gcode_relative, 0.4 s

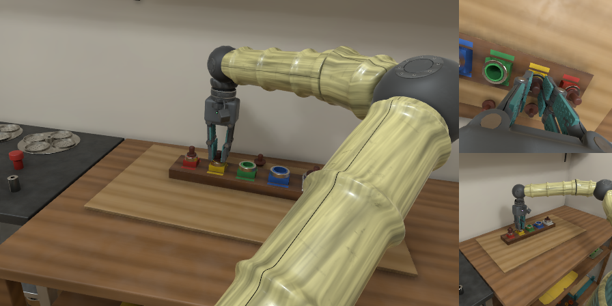R 808 -171 90, -1 0 -100, 4 100 0, 22. Base. Camera 15 -314 461, 90 13 -42, 18 -98 7

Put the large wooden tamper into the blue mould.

G91 G1 X5.2 Y0.9 Z20.5 A0.0 B0.0 C0.0 S29.6
